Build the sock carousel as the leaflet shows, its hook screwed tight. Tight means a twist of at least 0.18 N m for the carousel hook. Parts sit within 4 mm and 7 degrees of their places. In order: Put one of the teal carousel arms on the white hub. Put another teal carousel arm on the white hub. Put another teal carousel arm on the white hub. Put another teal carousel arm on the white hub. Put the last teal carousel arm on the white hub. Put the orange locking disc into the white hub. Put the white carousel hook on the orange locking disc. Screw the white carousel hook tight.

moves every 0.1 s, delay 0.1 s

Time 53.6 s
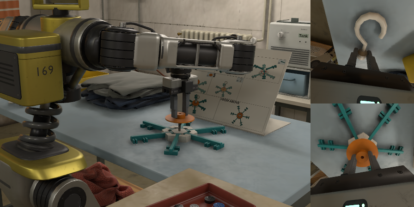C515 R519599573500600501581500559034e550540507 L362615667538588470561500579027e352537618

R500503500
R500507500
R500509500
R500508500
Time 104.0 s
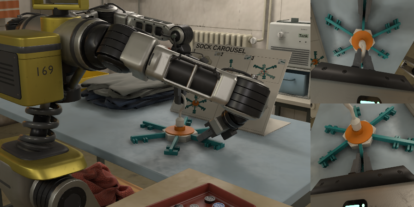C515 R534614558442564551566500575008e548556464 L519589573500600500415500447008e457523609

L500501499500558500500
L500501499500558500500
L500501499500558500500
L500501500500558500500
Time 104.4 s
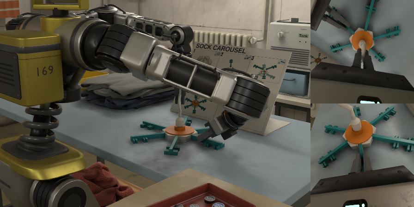C515 R534614558442564551566500575008e548556464 L519589572500600500405500530008e457525609

L500501500500557500500
L500501500500557500500
L500501499500558500500
L500501499500557500500
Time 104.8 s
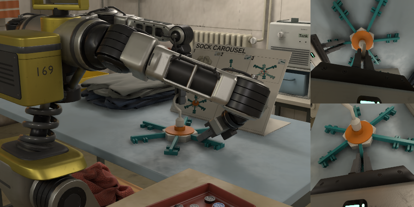C515 R534614558442564551566500575008e548556464 L519589572500600500460500592008e457526609

L500501500500550500500
L500501500500541500500
L499501500500524500500
L499501500500509500500
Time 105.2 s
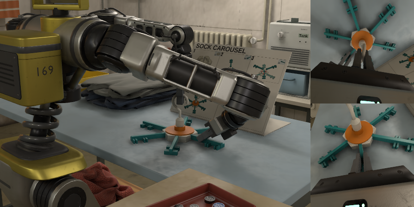C515 R534614558442564551566500575008e548556464 L519589572500600500527500596008e457528609

hold
hold
L500501500500500500540
L500501500500500500540
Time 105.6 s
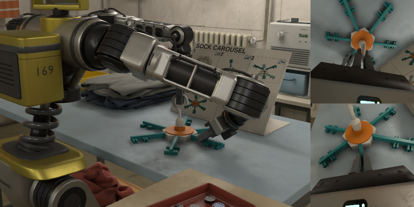C515 R534614558442564551566500575008e548556464 L519589572500600500530500595009e457528609

L500500500500499500540
L500499500500499500522
hold
hold
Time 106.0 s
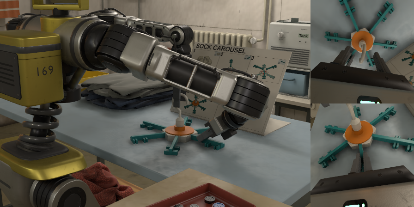C515 R534614558442564551566500575008e548556464 L519589572500600500530500595070e457528609

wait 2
L500500500500497500500
L500500500500484500500
L500500500500468500500
L500500500500454500500
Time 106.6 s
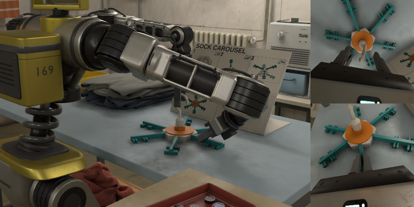C515 R534614558442564551566500575008e548556464 L519589572500600500520500598070e457528609

L500500500500446500500
L500500500500443500500e499494500
L500500500500443500500
L500500499500443500500
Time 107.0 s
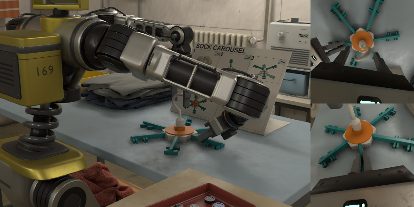C515 R534614558442564551566500575008e548556464 L519589572500600500447500585070e457526609

L500500500500442500500
L500500500500442500500
L500500500500442500500
L500500500500443499500
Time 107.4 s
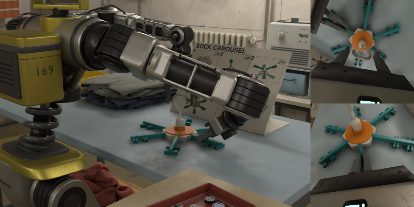C515 R534614558442564551566500575008e548556464 L519589572500600500401500515070e457525609

L500500500500443499500
L500500500499442500500
L500500500499442500500e501493498
L500500500500443500500
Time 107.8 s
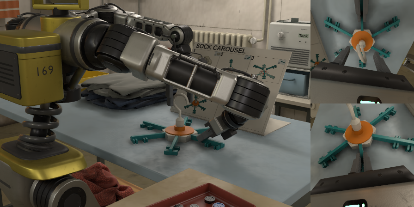C515 R534614558442564551566500575008e548556464 L519589572500600500424500435070e457524609

L500500500500443500500
L500500500500443500500
L500500500500443500500
L500500500500442500500
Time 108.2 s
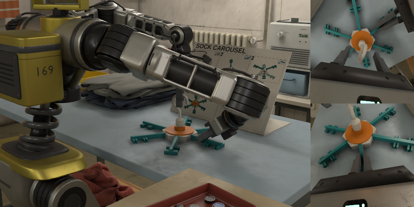C515 R534614558442564551566500575008e548556464 L519589572500600500499500400070e457521608

L500500500499442500500
L500500500500443500500
L500500500500443500500
L500500500500442500500e501489495
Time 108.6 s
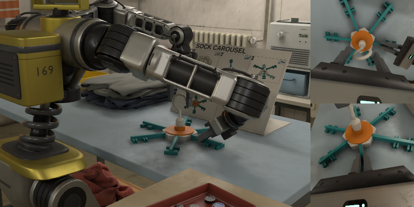C515 R534614558442564551566500575008e548556464 L519589572501600500575500434070e457518607

L500500500500442500500
L501500500499443500500
L500500500499444500500
L500500500500450500500
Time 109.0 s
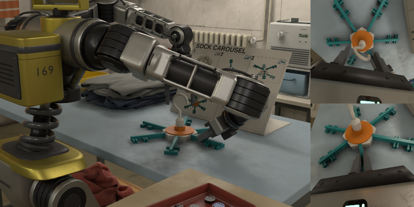C515 R534614558442564551566500575008e548556464 L519589572501600500599499514070e458514606

L500500500500459500500
L500500500499476500500
hold
L500500500500499501500
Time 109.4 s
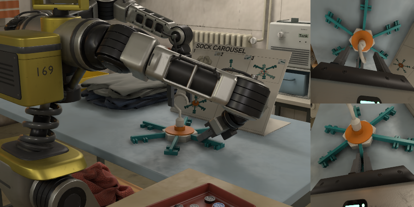C515 R535614558442564551566500575008e548556464 L519589572501600500574500567070e458512604

L500500500
L500500500500500500500
hold
L500500500500500500497
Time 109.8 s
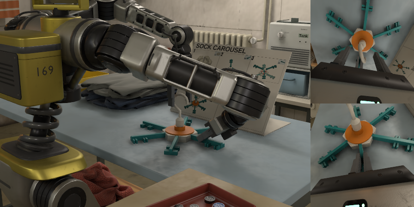C515 R534614558442564551566500575008e548556464 L519589572500600500573500568070e458512604

L500500500500500500497
L500500500500500500497
hold
L500500500500500500497
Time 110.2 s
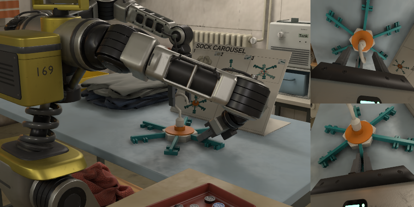C515 R534614558442564551566500575008e548556464 L519589572500600500573500568064e458512604

hold
L500500500500500500497
hold
L500500500500500500497
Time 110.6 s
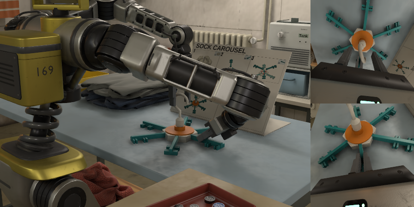C515 R534614558442564551566500575008e548556464 L519589572500600500573500568058e458512604

hold
L500500500500500500497
hold
L500500500500500500497
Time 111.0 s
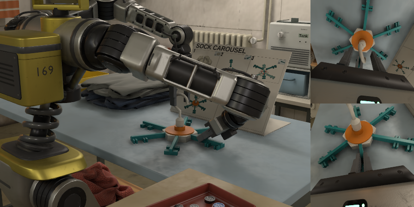C515 R534614558442564551566500575008e548556464 L519589572500600500573500568052e458512604

hold
L500500500500500500497
hold
L500500500500500500497
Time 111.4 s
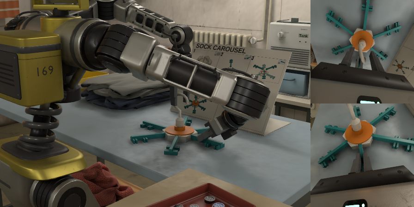C515 R534614558442564551566500575008e548556464 L519589572500600500573500568046e458512604

hold
L500500500500500500497
hold
L500500500500500500497
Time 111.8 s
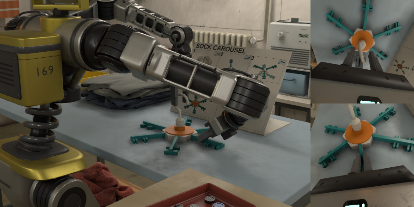C515 R534614558442564551566500575008e548556464 L519589572500600500573500568040e458512604

hold
L500500500500500500497
hold
L500500500500500500497
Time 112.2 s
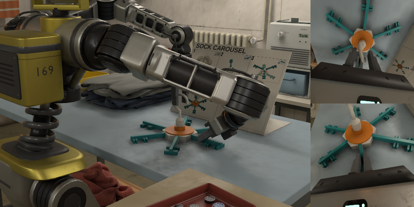C515 R534614558442564551566500575008e548556464 L519589572500600500573500568034e458512604

hold
L500500500500500500497
hold
L500500500500500500497
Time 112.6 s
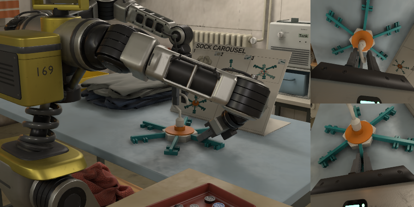C515 R534614558442564551566500575008e548556464 L519589572500600500573500568028e458512604

hold
L500500500500500500497
hold
L500500500500500500497
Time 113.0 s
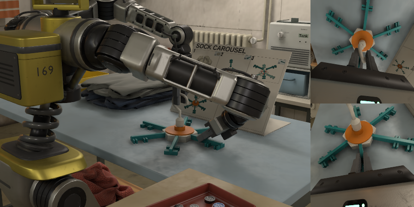C515 R534614558442564551566500575008e548556464 L519589572500600500573500568022e458512604

hold
L500500500500500500497
hold
L500500500500500500497
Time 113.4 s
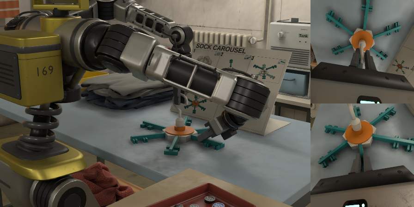C515 R534614558442564551566500575008e548556464 L519589572500600500573500568016e458512604

hold
L500500500500500500497
hold
L500500500500500500497
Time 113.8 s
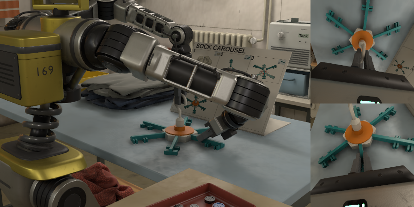C515 R534614558442564551566500575008e548556464 L519589572500600500573500568010e458512604

hold
L500500500500503500500
L500500500500516500500
L500500500500531500500
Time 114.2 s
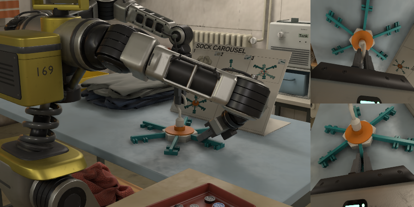C515 R534614558442564551566500575008e548556464 L519589572500600500574500567008e458512604

L500501500500544500500
L500501500500551500500
L500501500500554500500
L500501500500555499500
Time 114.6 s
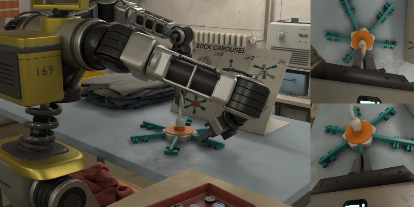C515 R534614558442564551566500575008e548556464 L519589572500600500599500513008e458515606

L500501500500555499500
L500501500500555500500
L500502500501555500500
L500502500500555500500
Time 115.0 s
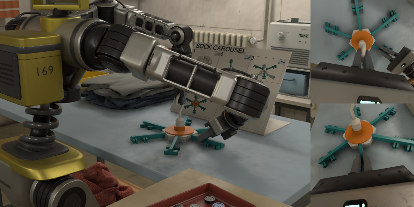C515 R534614558442564551566500575008e548556464 L519589572500600499577500437008e457518607

L500502499500555500500
L500502500500554500500
L500502500500548500500
L500502500500539500500
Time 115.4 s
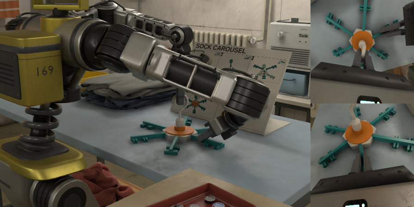C515 R534614558442564551566500575008e548556464 L519589572500600500507500400008e457521608

L500502499500523500500
L500502499500509500500
hold
hold
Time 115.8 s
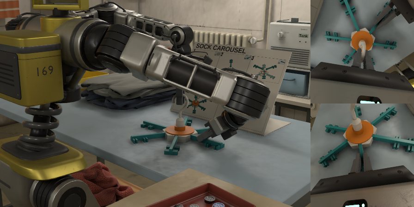C515 R534614558442564551566501575008e548556464 L519589573500600500470500405008e457522608

L499502499500514500500
L499502499500525500500
L499502499500519500500
L499502499500508500500
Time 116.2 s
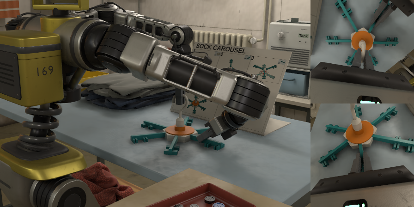C515 R534614558442564551566501575008e548556464 L519589573501600500454500411009e457523609

hold
hold
L499502499500498500500
L499502499499493500500
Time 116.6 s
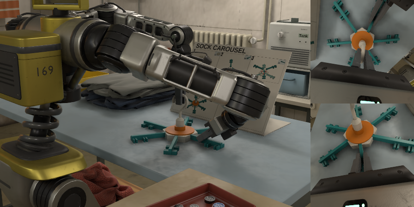C515 R534614558442564551566501575008e548556464 L519589573501600500449501414010e457523609

L499502499499491500500
L499502499500492501500
L499502499500495501500
hold
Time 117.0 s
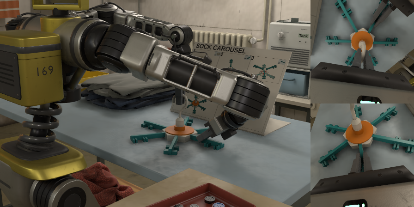C515 R534614558442564551566501575008e548556465 L519589573501600500459500409008e457523609

L500502499500499500500
hold
hold
L500502499500499500540
L500502499500499500540
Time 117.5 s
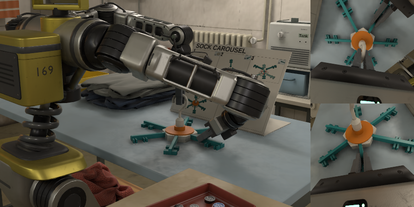C515 R534614558442564551566500575008e548556465 L519589573500600500461500408008e457523609

L500502499500500500536
L500500500
R500500500500500500525 L500494500e500494499
L500483501e499488499
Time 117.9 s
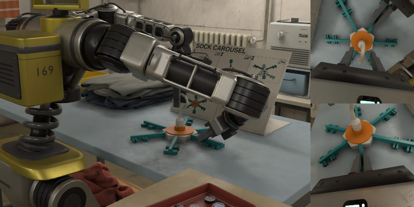C515 R535614558442564551566500575008e548556464 L519589572500600500461500408050e457523608

R500495500 L498472500e495482501
R500487500 L494464500e493479502
R501478499 L485462499e488480507
R501472498 L472466498e481480513
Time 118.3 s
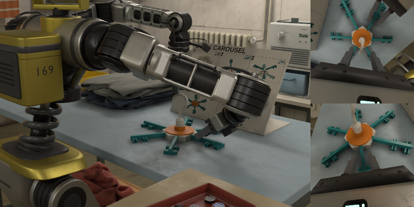C515 R535610558442564551567500575033e548555464 L517576572501600500461500408050e456516609

R503466497 L467473498
R507461494 L471480498
R508464493 L482488498
R506472494
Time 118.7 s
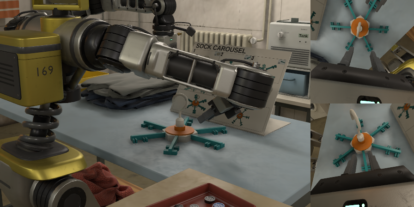C515 R537595556443564551567500575033e548549460 L505566571501600500461500408050e447508614

R503483496 L499500500
R502493499
hold
L500500500
